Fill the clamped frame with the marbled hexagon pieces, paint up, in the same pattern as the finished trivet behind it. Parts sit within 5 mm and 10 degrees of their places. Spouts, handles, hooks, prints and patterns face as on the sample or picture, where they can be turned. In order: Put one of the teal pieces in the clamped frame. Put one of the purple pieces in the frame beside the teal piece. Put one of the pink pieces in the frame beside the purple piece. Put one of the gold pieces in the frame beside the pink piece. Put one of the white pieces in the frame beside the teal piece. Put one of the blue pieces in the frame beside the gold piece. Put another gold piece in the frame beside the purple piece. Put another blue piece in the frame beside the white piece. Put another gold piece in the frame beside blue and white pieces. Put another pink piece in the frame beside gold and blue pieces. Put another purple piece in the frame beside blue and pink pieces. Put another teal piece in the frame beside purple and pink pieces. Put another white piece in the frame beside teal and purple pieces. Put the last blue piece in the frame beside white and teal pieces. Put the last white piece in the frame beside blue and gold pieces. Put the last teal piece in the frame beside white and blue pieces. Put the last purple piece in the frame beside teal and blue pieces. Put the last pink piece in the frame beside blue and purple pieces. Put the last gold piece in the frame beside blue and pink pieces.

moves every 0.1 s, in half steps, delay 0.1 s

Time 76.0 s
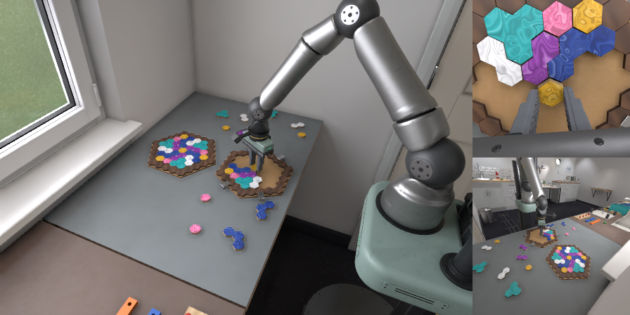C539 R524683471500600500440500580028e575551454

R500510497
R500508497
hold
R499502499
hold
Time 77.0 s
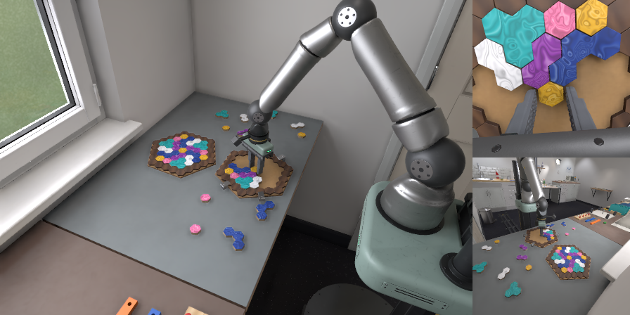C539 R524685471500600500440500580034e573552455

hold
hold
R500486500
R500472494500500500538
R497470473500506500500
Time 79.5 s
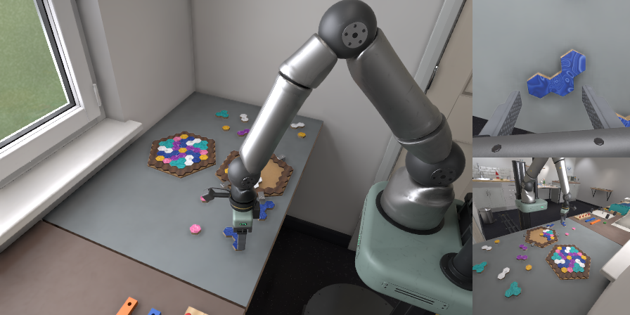C539 R510682395500600500497500600072e553544404

R496516499
R496522499
R500522500
hold
R500504500
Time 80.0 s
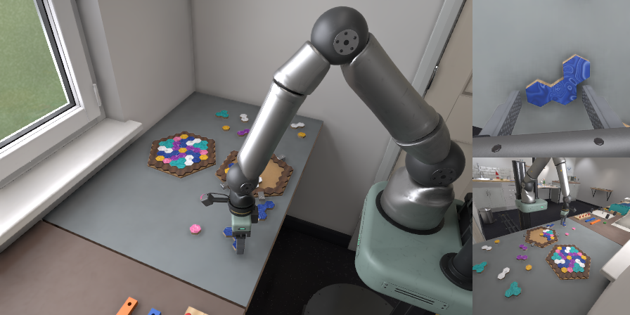C539 R509686395500600500497500600072e550547403

hold
R500500500500502500478
R501500501
hold
hold
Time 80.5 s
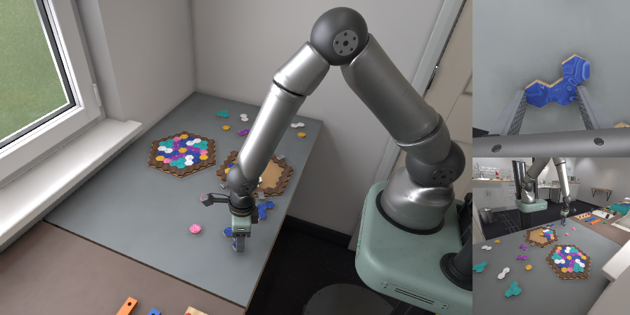C539 R509686395500600500498500600059e550547403

hold
hold
R500478500e513486512
R502456504e528474517
R510458525500504500500e532472521
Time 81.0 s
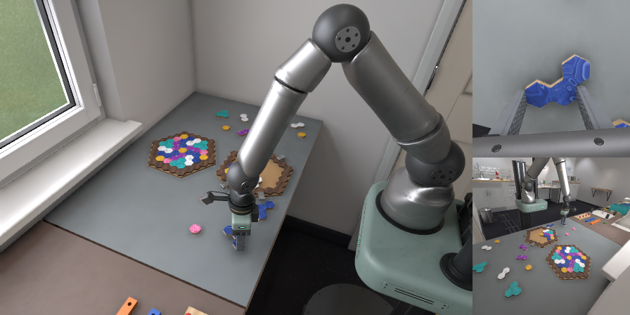C539 R509683395500600500498500600059e551546404

R519472547499510499500e530478527
R525484568499514499500e527482535
R531492582500518500500e526486543
R534496588500518500500
R535498589500518500500
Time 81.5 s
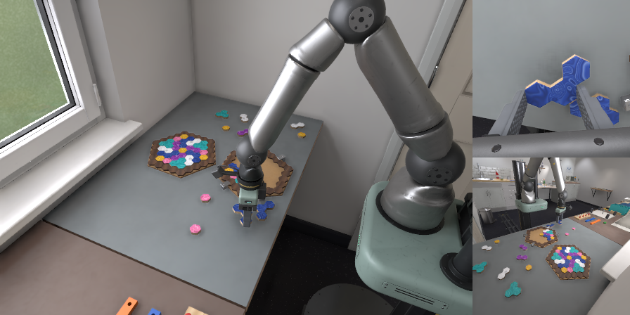C539 R516677412500600500510500600059e559540413

R534500588501518499500
R534502588501518499500
R534500588500518500500
R535500589500518500500
R534504588501518501500
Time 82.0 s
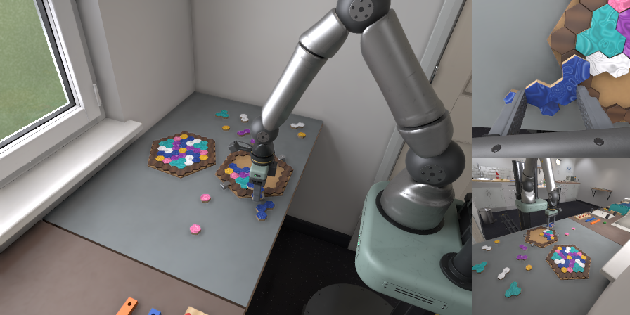C539 R525677436500600500527500596059e566539425

R532508583501518501500
R526516567500514500500
R518520546501510499500
R508514524
hold
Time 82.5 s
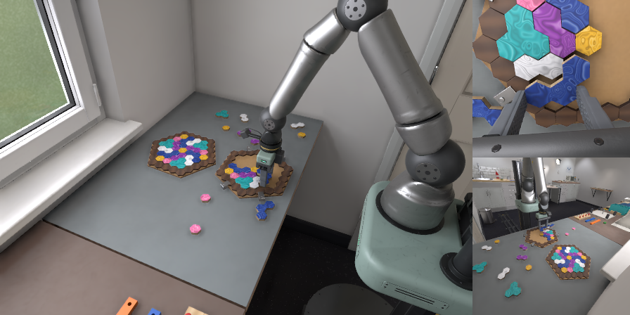C539 R532680454500600500539500592059e569541436

R500500500500500500500
hold
R500500500
R500504500
R500506500
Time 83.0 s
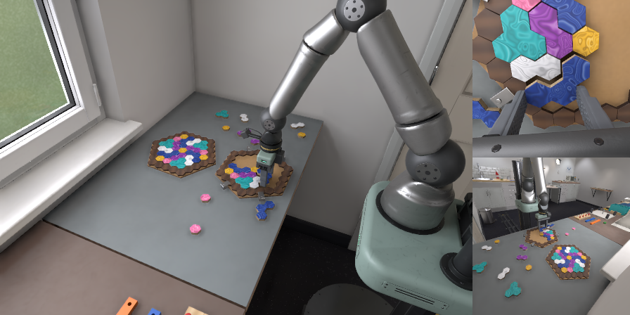C539 R532681454500600500539500592059e569542437

R499506501
R499506501
R497506500
R496504502
R497504500
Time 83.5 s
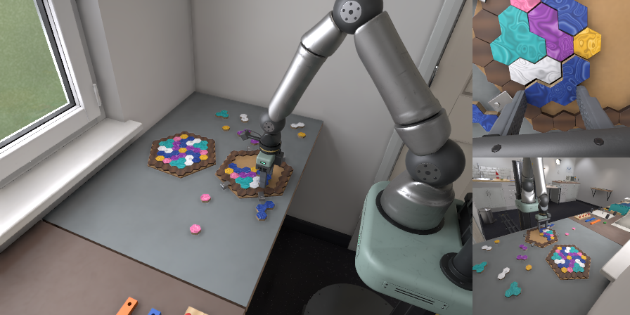C539 R532683455500600500539500592059e568543437

R500506500
R501508499
R500508497
hold
hold
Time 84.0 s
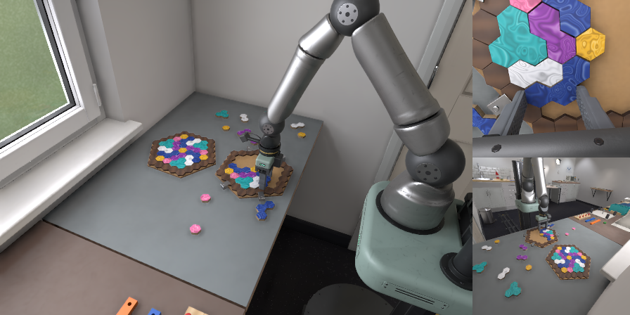C539 R531684454500600500539500592059e567544438

hold
R500500500499500501510
R500500500499500501506
hold
hold
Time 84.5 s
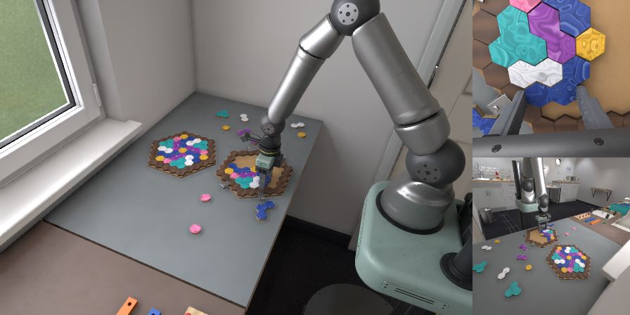C539 R532684454500600500539500592059e567544438

hold
hold
hold
hold
R500486500
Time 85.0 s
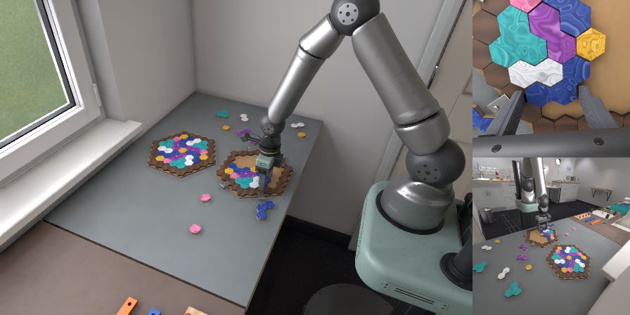C539 R531684454500600500539500592065e567544438

R497472503500502500477
R490472526500506500500
R477478552500510500500
R468486577501514501500
R463492588501518501500
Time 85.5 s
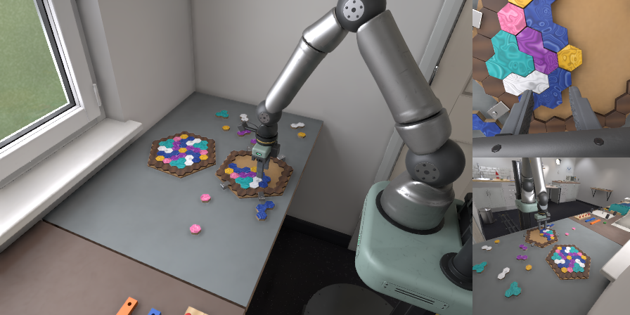C539 R529679460500600500543500590042e570542439

R461498594501518501500
R461500594502518504500
R461500594502520504500
R462500595503520503500
R461500594503518503500
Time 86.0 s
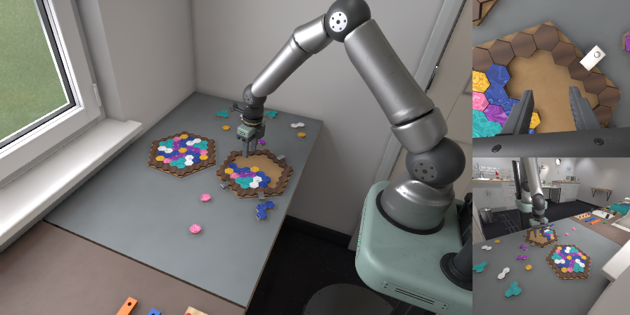C539 R517678488497600501560500580042e568551449

R461500594503518503500
R461500597501518501500
R461502594501518501500
R461502594503518503500
R461500594504518504500
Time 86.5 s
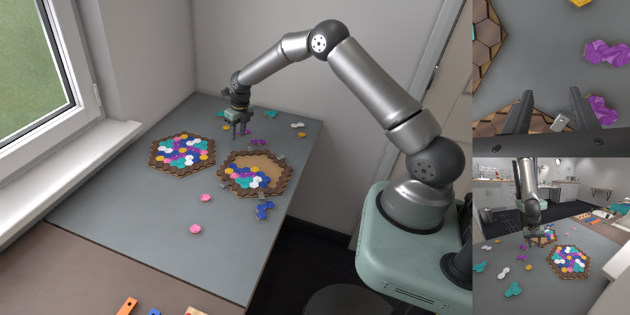C539 R506678514497600503573500568042e563567459

R459502595503520503500
R461506594503518503500
R468514574504514501500
R478518551504510501500
R487512526
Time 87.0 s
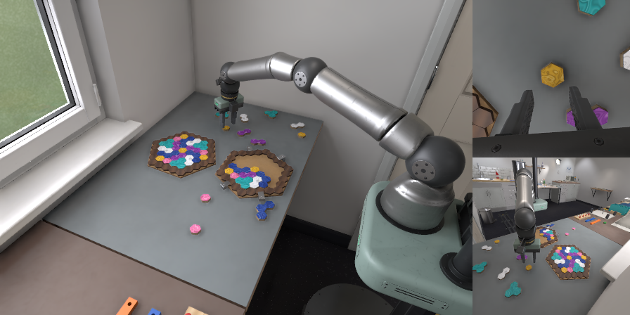C539 R497680537496600506583500556042e557594468

hold
hold
hold
R500508500500498500500
R500516500500496500500
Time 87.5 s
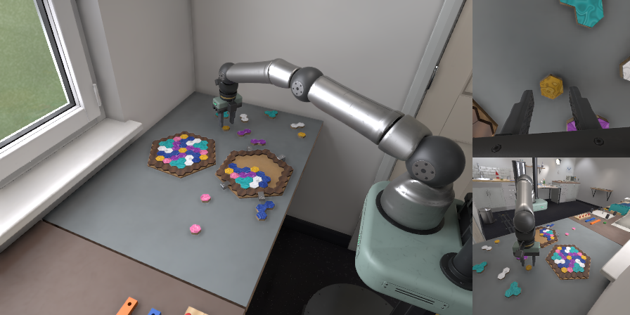C539 R496681539496600507583500555042e557601469

R499522501
R499520501
R500514500
hold
hold
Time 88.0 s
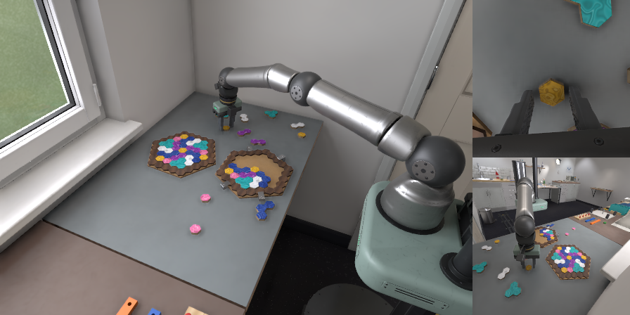C539 R496686539496600507582500557042e556605469

R500500500500500500478
hold
hold
hold
hold
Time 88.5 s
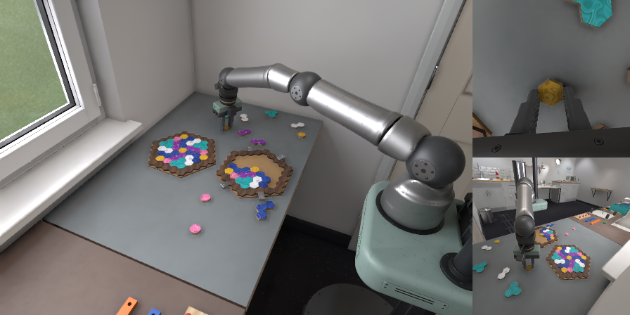C539 R496686539496600507582500557028e556605469

hold
R500478500
R503458497
R513458477500496500500
R523474454500490500500
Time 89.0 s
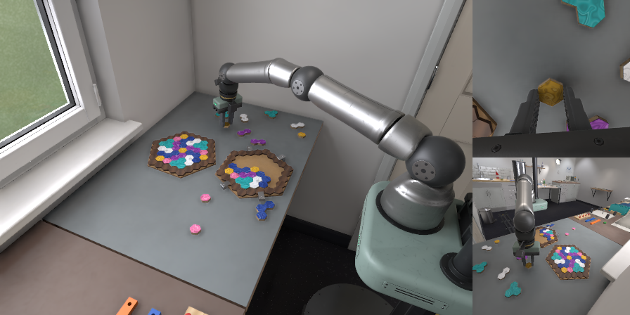C539 R496680538495600507582500557028e557601469

R533482428500486500500
R541490410499484499500
R548496400499482499500
R548500400499482499500e532412467
R548500400499482499500e531424469
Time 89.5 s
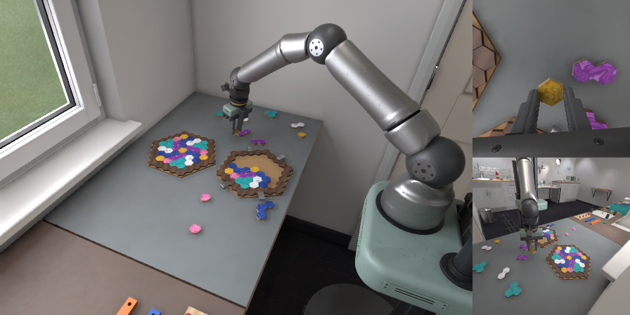C539 R507677516494600507573500568028e562569461

R549502401499482499500e527434465
R548502400499482499500e524440462
R548502400497482500500e522446464
R546500401499482499500e521452462
R546500401499482499500e519456461
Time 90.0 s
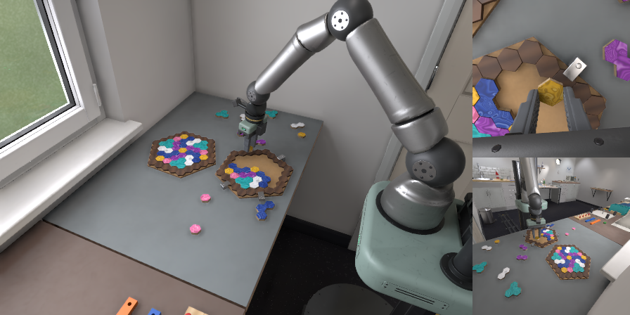C539 R520677489493600505560500580028e570551451

R548500403499482499500
R548500403499482499500
R546504401499482499500
R546508404500482500500
R539514422500486500500
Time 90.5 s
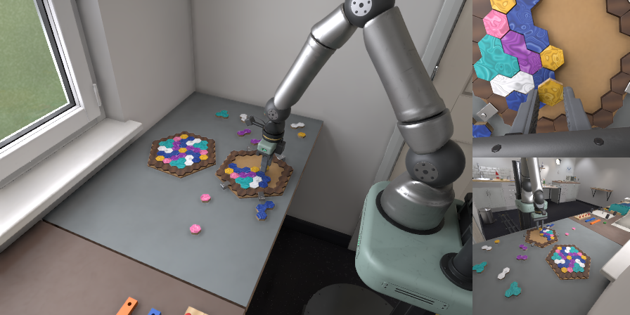C539 R533678462493600504545500589028e574540439

R526520445499490499500
R513516471
hold
R501502499
hold
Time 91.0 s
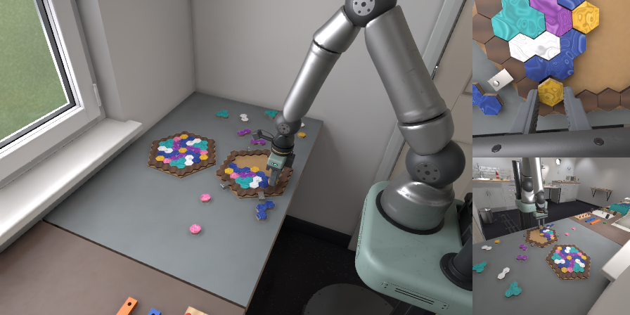C539 R538681452493600503539500592028e573538435

hold
R499502501
R499506501
R499510501
R500508500
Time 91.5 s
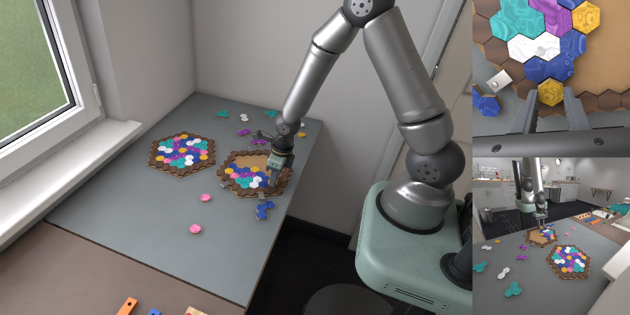C539 R538682452493600503540500592028e572539435

R499504501
R497502503
R497504503
R499506501
R500508500
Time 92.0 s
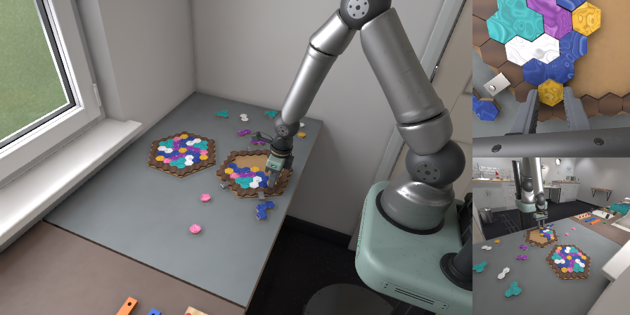C539 R537683452493600503540500592028e571540436

R503508497
R503506497
hold
hold
R500502500500500500510
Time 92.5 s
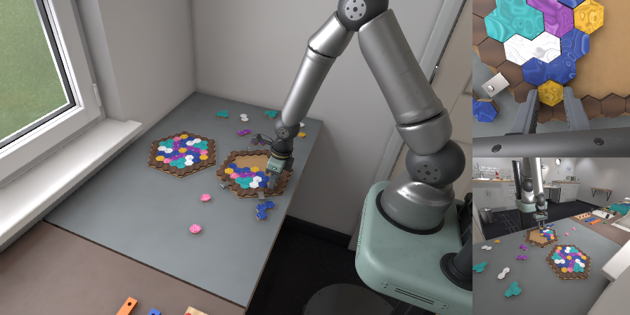C539 R538684452493600503540500592028e570541436

R500502500500500500506
hold
hold
hold
hold
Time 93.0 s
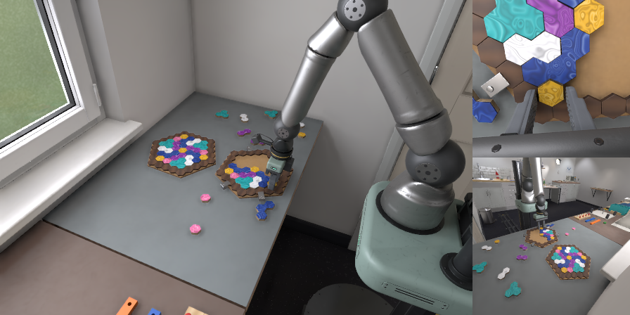C539 R538685452493600503540500592034e569541436

R500484500
R496472499500496500507
R473470491500480500500
R444478484499462499500
R422486478498446496500
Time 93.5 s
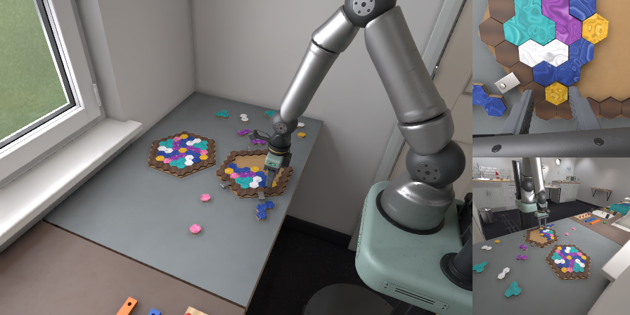C539 R533679451493600502530500596041e572538435

R408492476500436494500
R402498474501432496500
R402500474500432497500
R402500474500432497500
R401500475503432497500
